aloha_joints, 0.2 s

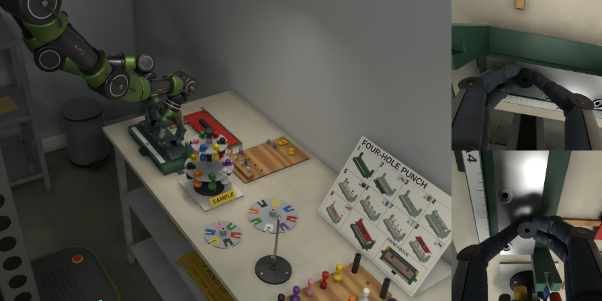R joints -17 28 45 4 -109 7, 530 -79 876, 7 1 -100, 98 17 7, 16, tips 0 -18 144, 12 15 145, -12 15 146. L joints -11 13 68 36 -74 97, 530 79 875, 0 8 -100, 7 -99 -8, 15, tips 0 17 145, 12 -17 146, -12 -15 146. Torso joints 812. Base. Camera -206 -1577 2038, 44 68 -58, 85 -53 2
[-0.197, 0.225, 1.184, 0.624, -1.283, 1.689, 0.12, 0.000, 0.017, 0.145, 0.012, -0.017, 0.146, -0.012, -0.015, 0.146, -0.294, 0.484, 0.793, 0.073, -1.902, 0.119, 0.13, 0.000, -0.018, 0.144, 0.012, 0.015, 0.145, -0.012, 0.015, 0.146, 0.812, 0.000, 0.000, 0.000]

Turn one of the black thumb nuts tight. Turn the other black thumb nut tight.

[-0.196, 0.342, 1.015, 0.578, -1.609, 1.144, 0.01, 0.000, 0.005, 0.141, 0.012, -0.010, 0.144, -0.012, -0.006, 0.143, -0.228, 0.433, 0.878, 0.404, -1.808, 0.682, 0.00, 0.000, -0.008, 0.141, 0.012, 0.008, 0.143, -0.012, 0.008, 0.144, 0.812, 0.000, 0.000, 0.000]
